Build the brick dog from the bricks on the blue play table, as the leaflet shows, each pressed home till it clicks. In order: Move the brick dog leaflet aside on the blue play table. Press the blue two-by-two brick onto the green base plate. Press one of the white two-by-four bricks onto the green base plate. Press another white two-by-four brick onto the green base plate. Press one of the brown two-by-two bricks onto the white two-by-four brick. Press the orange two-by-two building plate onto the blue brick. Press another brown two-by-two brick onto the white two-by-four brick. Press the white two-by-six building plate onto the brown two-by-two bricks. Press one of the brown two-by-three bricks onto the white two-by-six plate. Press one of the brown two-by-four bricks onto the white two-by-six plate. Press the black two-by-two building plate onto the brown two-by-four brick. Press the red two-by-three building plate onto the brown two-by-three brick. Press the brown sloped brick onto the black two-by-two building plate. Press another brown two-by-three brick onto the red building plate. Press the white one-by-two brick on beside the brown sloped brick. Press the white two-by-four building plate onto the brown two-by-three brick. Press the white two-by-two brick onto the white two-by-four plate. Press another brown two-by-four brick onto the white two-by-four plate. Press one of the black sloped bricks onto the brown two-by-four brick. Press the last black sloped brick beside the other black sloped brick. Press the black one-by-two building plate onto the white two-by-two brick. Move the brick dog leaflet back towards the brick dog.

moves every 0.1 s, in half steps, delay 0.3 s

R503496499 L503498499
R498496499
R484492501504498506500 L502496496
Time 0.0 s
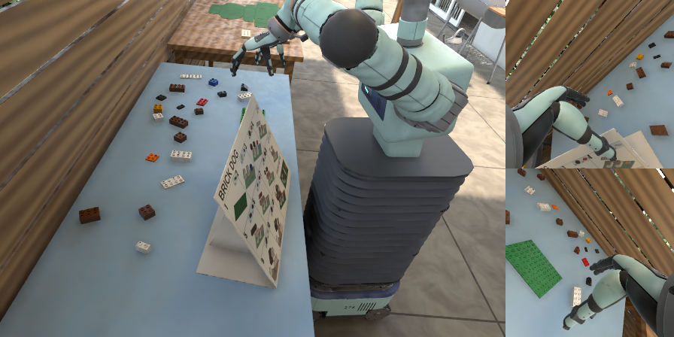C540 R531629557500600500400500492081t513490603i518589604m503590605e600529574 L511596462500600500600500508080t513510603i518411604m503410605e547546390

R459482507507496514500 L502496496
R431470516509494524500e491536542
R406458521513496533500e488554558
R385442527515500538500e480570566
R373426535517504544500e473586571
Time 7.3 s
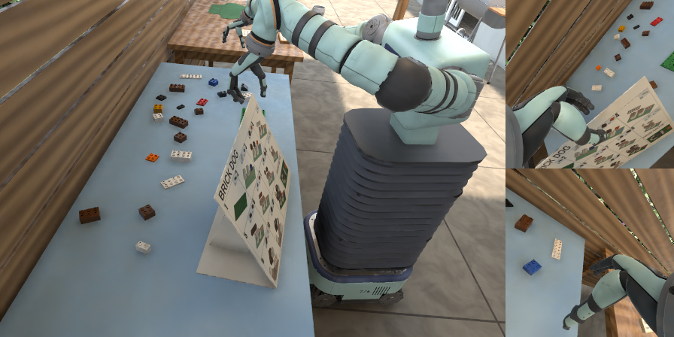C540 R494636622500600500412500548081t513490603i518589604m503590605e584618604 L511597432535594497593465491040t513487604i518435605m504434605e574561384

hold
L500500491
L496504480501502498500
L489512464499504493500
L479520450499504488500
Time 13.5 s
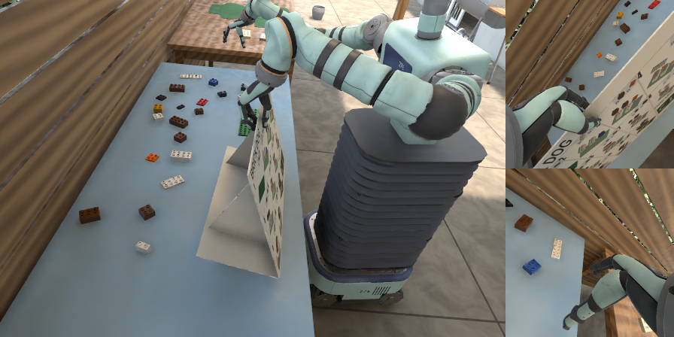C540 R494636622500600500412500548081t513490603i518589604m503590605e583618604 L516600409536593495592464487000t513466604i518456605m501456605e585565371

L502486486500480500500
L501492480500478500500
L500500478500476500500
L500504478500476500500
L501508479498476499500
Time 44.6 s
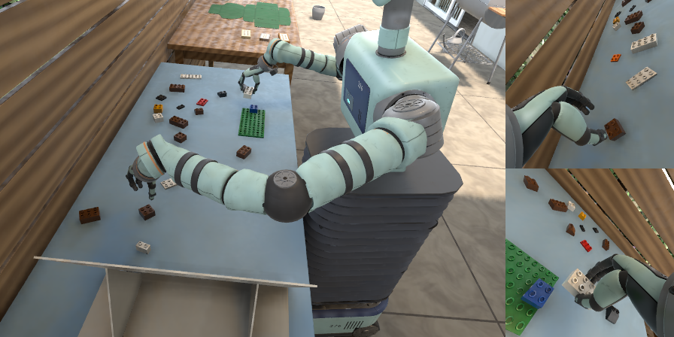C540 R513661560500600500401500512026t513520604i518558605m504559605e607631569 L446656404500600500576500435040t513487604i518434605m503434605e526602353

R504496478500464500500
R504494478498464499500e490496506
R506494478498464499500e488496506
R506496478499464502500
R505496480499464502500
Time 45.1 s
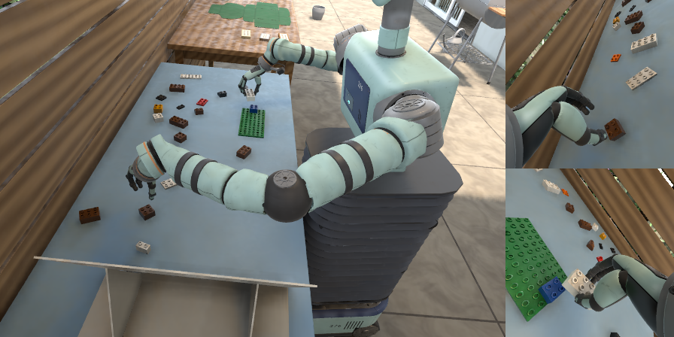C540 R514660554500600501403500476026t513520604i518558605m504559605e607628571 L446656404500600500576500435040t513487604i518434605m503434605e526602353

R505496480500464500500
R506496478501464498500
R506498478498464499500
R504498478498464499500
R504498478500464500500e472500507
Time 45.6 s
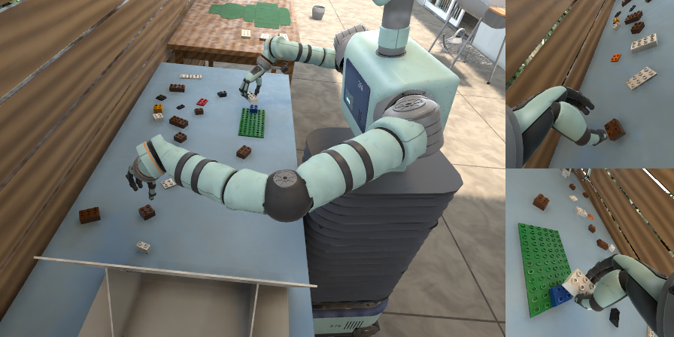C540 R515660548500600501417500445026t513520604i518558605m504559605e604625574 L446656404500600500576500435040t513487604i518434605m503434605e526602353

R506498478500464500500t501525492m500492498e473502505
R506498478500464500500
R506498478500464500500
R505498480500464500500
R505500480500464500500
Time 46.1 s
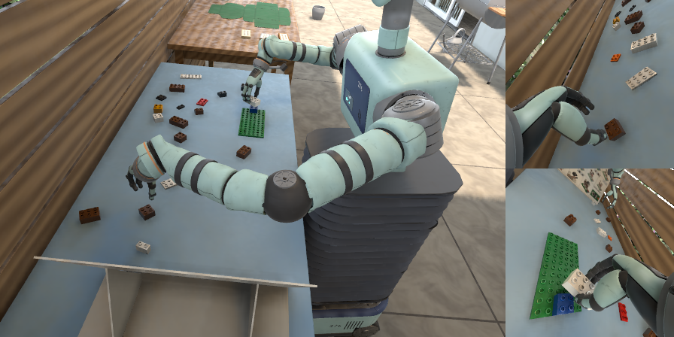C540 R516660543500600500441500419026t513520604i518558605m503559605e598624575 L446656404500600500576500435040t513487604i518434605m503434605e526602353

R504502478500464500500
R506504478500464500500
R506506478500466500500
R505508476500468500500e469510496
R505520476500476500500
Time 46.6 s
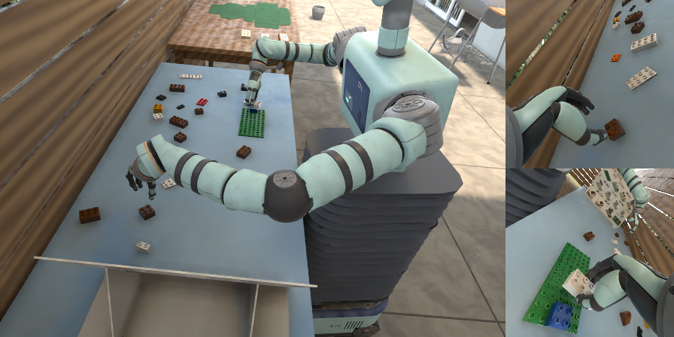C540 R517662537500600500472500404026t512520604i518559605m503559605e590622577 L446656404500600500576500435040t513487604i518434605m503434605e526602353

R505530480500486500500
R503526488500494500500
R503518495500498500500
R504510497
R503500499
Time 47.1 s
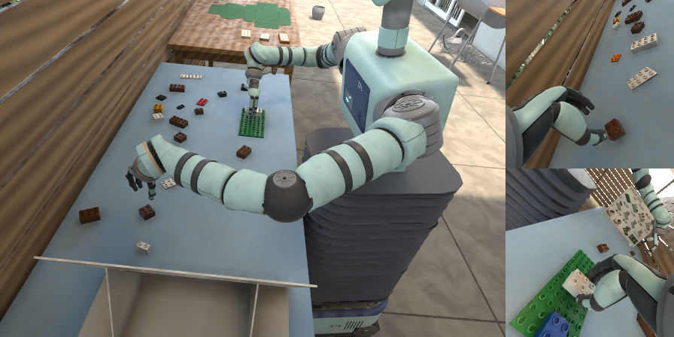C540 R518668532500600500494500400026t512520604i518558605m503559605e586626575 L446656404500600500576500435040t513487604i518434605m503434605e526602353

hold
Rt503524492m500491497
hold
hold
R503498499500502500500
R502498501500504500500
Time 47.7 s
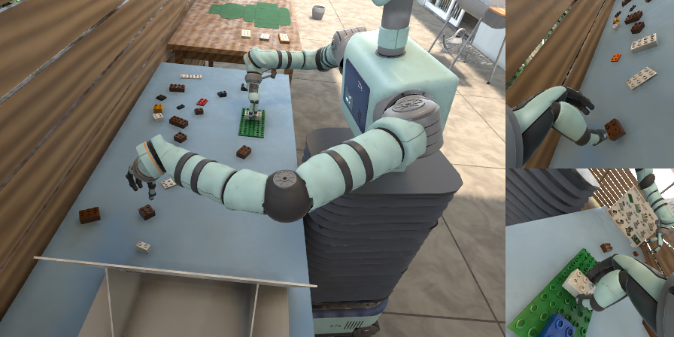C540 R518670531500600500494500400026t512520604i518558605m503559605e586627574 L446656404500600500576500435040t513487604i518434605m503434605e526602353

R502500501
R502502501500502500500
R501502498
R501502498
R503502499
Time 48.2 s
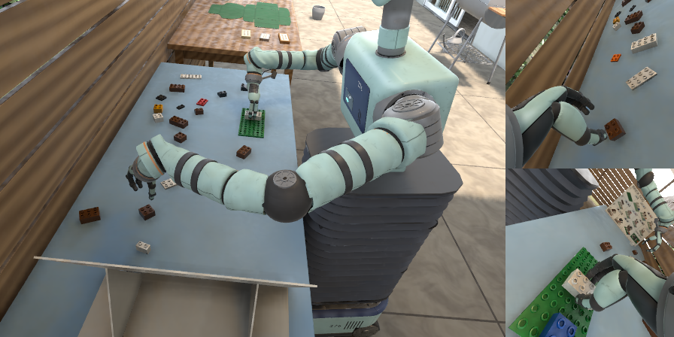C540 R518671532500600500492500400026t512520604i518558605m503559605e587628574 L446656404500600500576500435040t513487604i518434605m503434605e526602353

hold
hold
R503504499t504526491i499482495m501490497
R503508499t504528490i499482494
R502514501
R502520501t504528489i500482494
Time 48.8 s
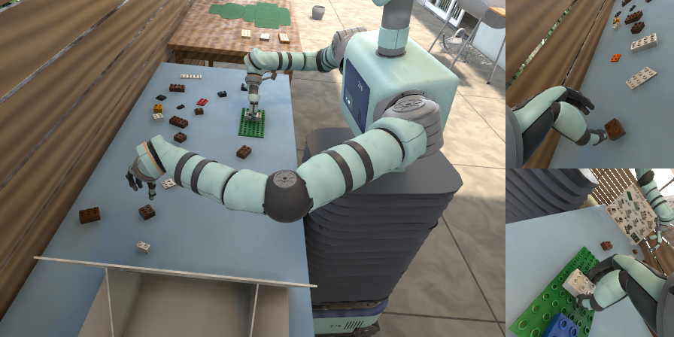C540 R518671532500600500492500400026t512520604i518558605m503559605e587628574 L446656404500600500576500435040t513487604i518434605m503434605e526602353

R502524501
R502524501
R502526501
hold
R503524504
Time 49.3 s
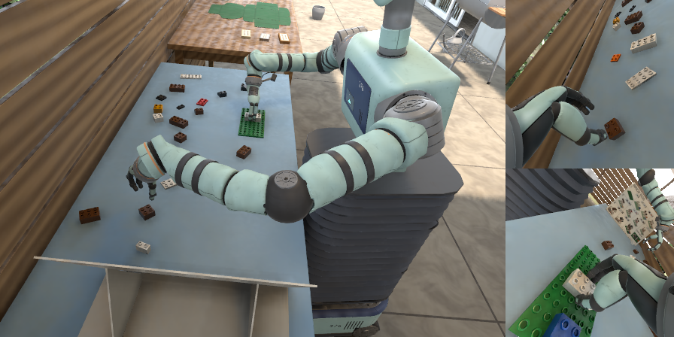C540 R517673531500600500492500400026t512520604i517557605m504558604e586629573 L447656404500600500576500435040t513487604i518434605m503434605e526602353

hold
hold
R503510504
R503500504t502523494i500487497m500494499
R504498502t501508498i500495499m500498499
R504500502t500499500i500500499m500500499
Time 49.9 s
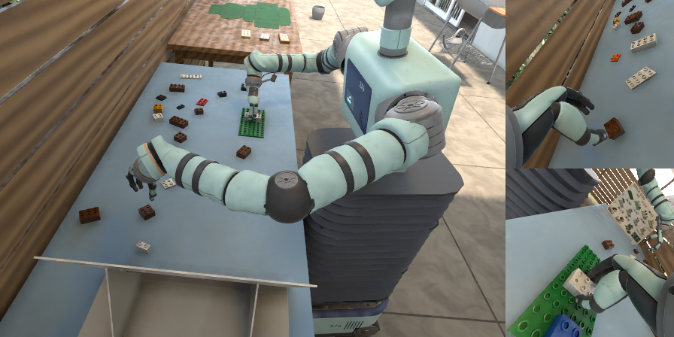C540 R517673531500600500492500400026t512519604i518557604m504558604e586629573 L446656404500600500576500435040t513487604i518434605m503434605e526602353

Rt500498500i499500500m500500499
Rt500498500i500501500m500501500
Rt500498500i500502500m500502500
Rt500495500i500506500m500506500
Ri500508500m500507500
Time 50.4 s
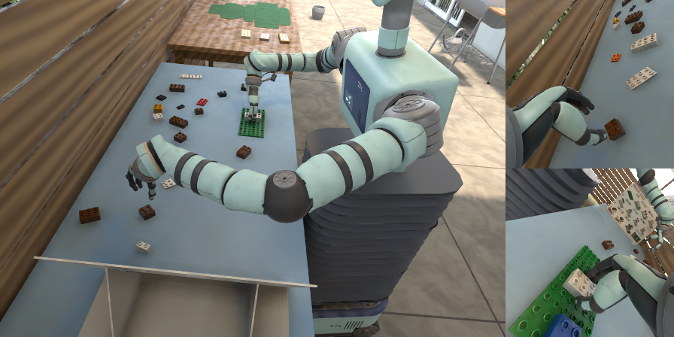C540 R518673532500600500492500400030t512517604i518559605m504560604e587629574 L446656404500600500576500435040t513487604i518434605m503434605e526602353

Ri500509501m500505501
Ri500508501
R501496498i500507501
R501486498i500502501
R501474498i500498500e494494504
R495458491
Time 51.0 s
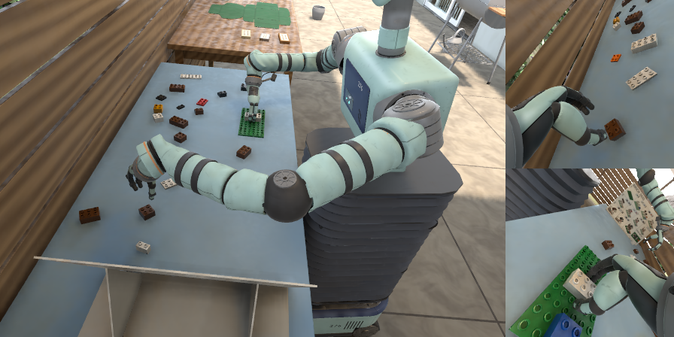C540 R518673532500600500492500400043t512512604i518568605m504566605e587629574 L446656404500600500576500435040t513487604i518434605m503434605e526602353

R483450479t501498500i500499499m500502500
R465460457
R446474437i500501500
R435486427500498500500
R432494423e407528462
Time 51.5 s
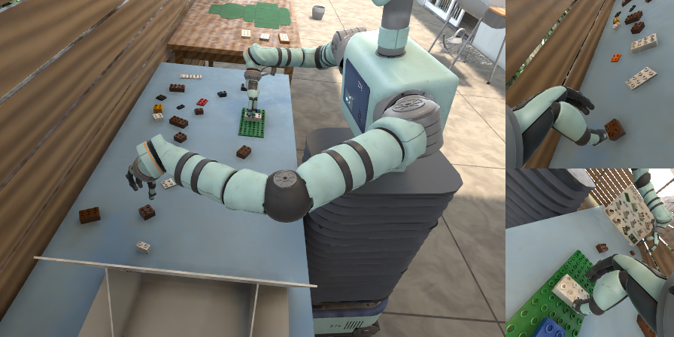C540 R515664528500600500492500400044t512511604i518568605m504567605e580625575 L446656404500600500576500435040t513487604i518434605m503434605e526602353

R432498423
R433498422499498502500
R433498422
R431498421
R431500421
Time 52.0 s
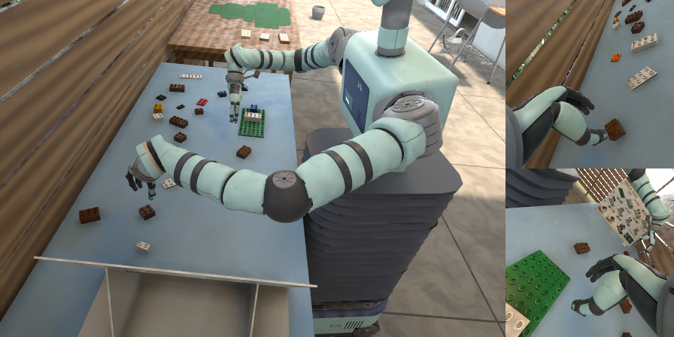C540 R497662508501600501493501400046t513510604i518569605m504568605e555630565 L446656404500600500576500435040t513487604i518434605m503434605e526602353

R431500421498498504500e427514421
R433498422e431508416
R436498421501498503500e434498415
R435500423e437492414
R439502429
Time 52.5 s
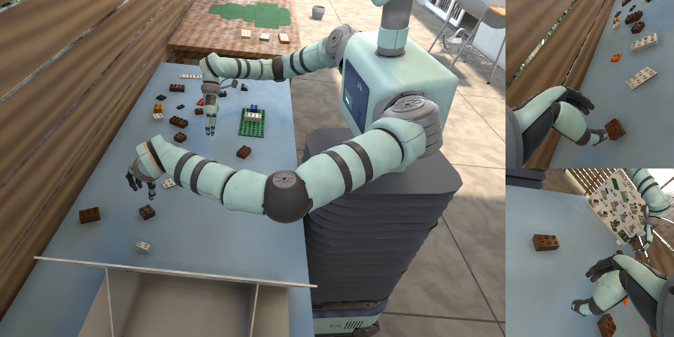C540 R478663487501600500495500400046t513510604i518569605m504568605e535632546 L446656404500600500576500435040t513487604i518434605m503434605e526602353

R450506438
R461508452
R476510471
R490510484
R499506493499498502500
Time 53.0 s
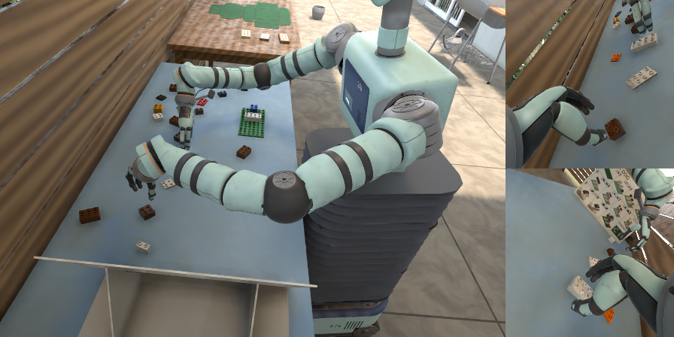C540 R462664468501600501496501400046t513510604i518569605m504568605e521629526 L446656404500600500576500435040t513487604i518434605m503434605e527602352

hold
R502498501
hold
hold
hold
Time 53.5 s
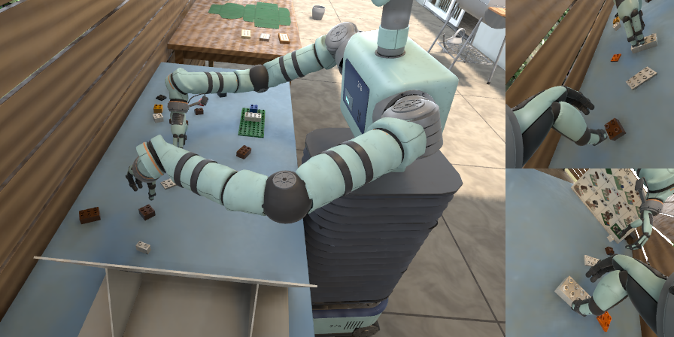C540 R459667465500600500497500400046t513510604i518569605m504568605e521629523 L446656404500600500576500435040t513487604i518434605m503434605e527602352

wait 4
R503502504
R503510504
R503516504
R501520503
R502518501
R504514502t500504500i500497500m500497500
R504510502t500506500i500495500m500495500
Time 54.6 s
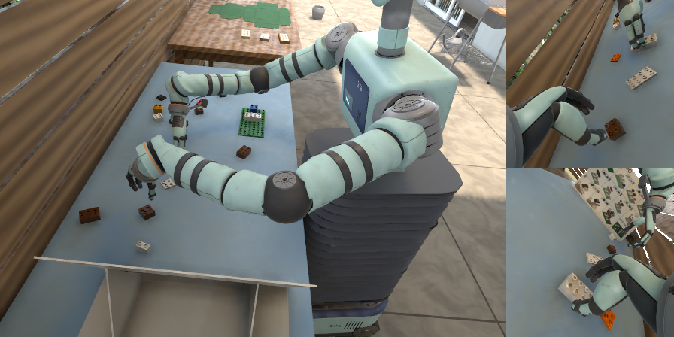C540 R459670466500600500496500400046t513510604i518569605m504568605e521630523 L446656404500600500576500435040t513487604i518434605m503434605e527602352

R503506499i500495500
Rt500504500i500495500m500495500
Rt500504500i500495500m500495500
Ri500495500m500495500
Rt500503500i500495500m500495500
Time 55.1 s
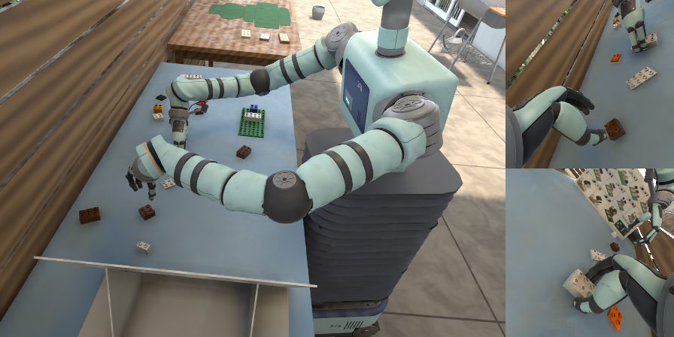C540 R459674466500600500497500400036t513515604i518564605m504563605e522631522 L446656404500600500576500435040t513487604i518434605m503434605e527602352

Rt500503500i500495500m500495500
Rt500499500i500499500m499500500
Rt500509499i500495499m500498499
R502486501t501520496i500489497m500495498
R505474504t502526492i499485495m500492497
R518468513i499484495
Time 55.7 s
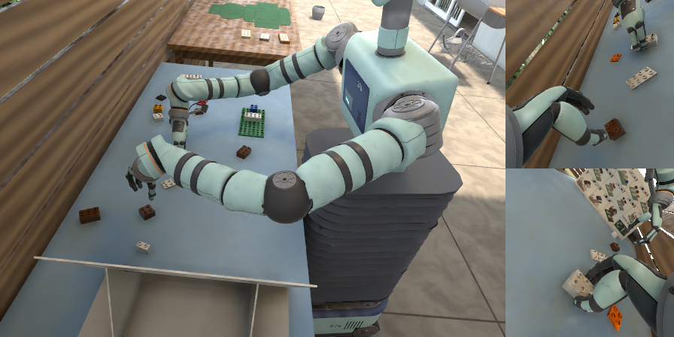C540 R459674466500600500497500400030t513516604i518558606m504558606e522631522 L446656404500600500576500435040t513487604i518434605m503434605e527602352

R534470525t502525492i499482495m500489497
R553478543i500482494
R570486558
R577492566
R581494567
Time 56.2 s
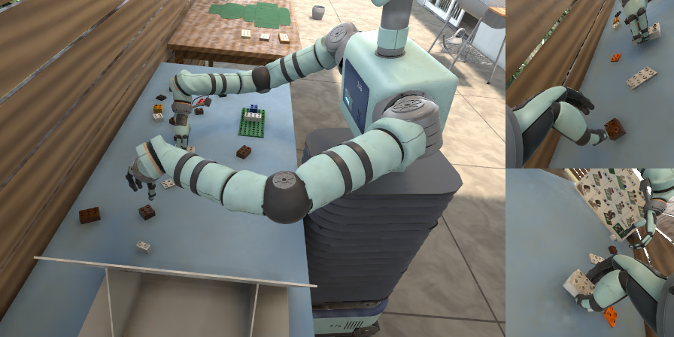C540 R464668470500600500496500400026t513519604i517558605m503558605e526632532 L446656404500600500576500435040t513487604i518434605m503434605e527602352

R581496567
R581496567499502497500e570504567
R582494566e575500562
R582494566e575492560
R581496567e579486558
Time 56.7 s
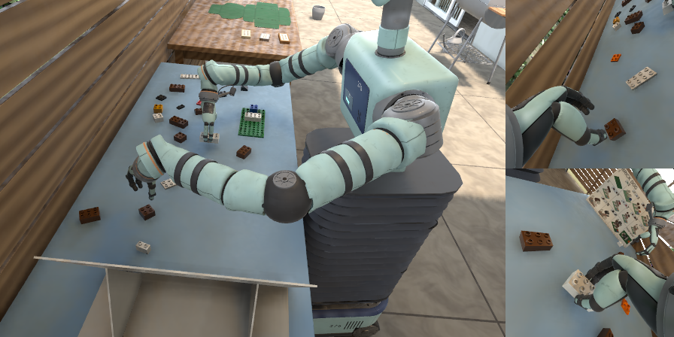C540 R484666488499600500496500400026t513519604i518557605m503557605e544635554 L446656404500600500576500435040t513487604i518434605m503434605e526602353

R579496566e582480552
R576496563501500498500e581478543
R572500559
R559508548
R544516534
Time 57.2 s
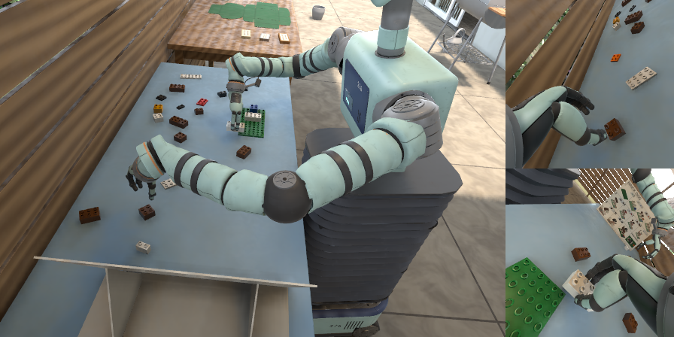C540 R506665506499600500495500400026t513519604i518557605m503557605e568631569 L446656404500600500576500435040t513487604i518434605m503434605e526602353

R523518517
R508516506
R503508499
hold
hold
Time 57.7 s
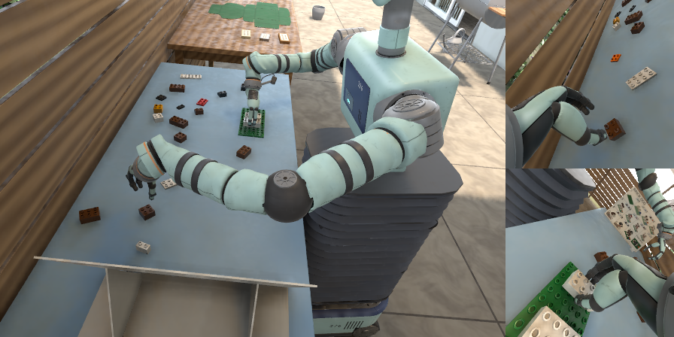C540 R517669516500600500495500400026t513519604i518557605m503557605e580630573 L446656404500600500576500435040t513487604i518434605m503434605e526602353

hold
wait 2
R501498498
R501500498
R503502499
R503504499
